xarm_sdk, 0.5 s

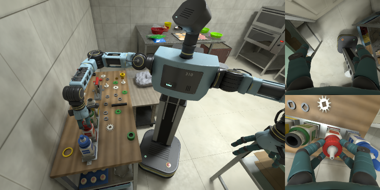R 408 -431 1017, 0 0 -100, 73 68 0, 32, tips 19 -24 130, 19 24 131, -19 23 131, -19 -24 130. L 362 340 1140, 0 0 -100, 0 -100 0, 112, tips 19 66 131, 19 -66 131, -19 -66 131, -19 66 131. Base. Camera 724 -18 1628, -72 -22 -66, -33 94 5
right.set_servo_cartesian([408.4, -430.5, 1017.3, 179.8, 0.2, 133.1])
right.set_gripper_position(246)
right.move_thumb(19.2, -24.3, 130.3)
right.move_index(18.6, 24.3, 130.5)
right.move_middle(-18.6, 22.9, 130.5)
right.move_ring(-18.6, -24.1, 130.2)
left.set_servo_cartesian([361.8, 340.1, 1140.0, -179.9, 0.1, 0.0])
left.set_gripper_position(850)
left.move_thumb(18.6, 66.1, 131.0)
left.move_index(18.6, -66.1, 131.0)
left.move_middle(-18.6, -66.1, 131.0)
left.move_ring(-18.6, 66.1, 131.0)
base.move(0.0, 0.0, 0.0)

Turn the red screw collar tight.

right.set_servo_cartesian([408.4, -430.4, 1015.8, 179.9, -0.2, 60.5])
right.set_gripper_position(133)
right.move_thumb(18.9, -16.4, 128.1)
right.move_index(18.6, 11.5, 126.7)
right.move_middle(-18.6, 11.3, 126.9)
right.move_ring(-18.6, -11.7, 126.6)
left.set_servo_cartesian([361.7, 340.2, 1140.0, -180.0, 0.1, 0.0])
base.move(0.1, 0.1, 0.0)
